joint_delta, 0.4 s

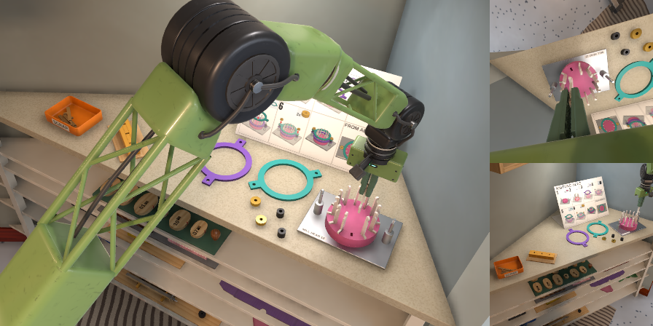R joints 14 41 87 0 53 -27, 913 -209 188, 0 0 -100, -22 97 0, 4. Torso joints 618. Camera 142 -465 1004, 56 44 -70, 66 -75 5

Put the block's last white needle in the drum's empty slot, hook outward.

R501522520500459352496
